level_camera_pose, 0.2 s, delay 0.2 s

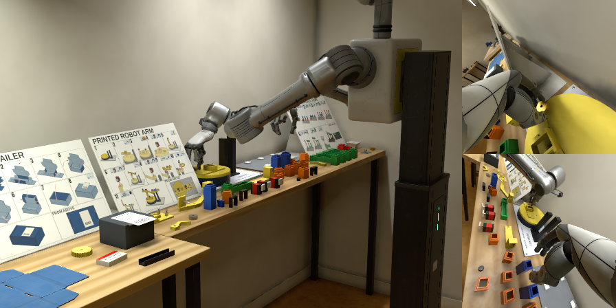R 229 412 2550, 0 100 0, -97 0 -22, 43, tips 14 21 134, 26 80 135, 7 80 135, -11 43 71. L -143 515 2325, 0 100 0, 71 0 70, 18, tips 16 -33 134, 26 -68 135, 6 -65 134, -11 -46 60. Base. Camera 604, 0 20 98, 100 0 0
R557603888500600500403500478043t500500500i500500500m500500500r500500500 L464629831500600500571500570018t500500500i500500500m500500500r500500500 B500500500

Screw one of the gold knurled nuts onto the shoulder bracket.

Rm500501500 L464628831500600500571500570002t501485495i499504499m500506497
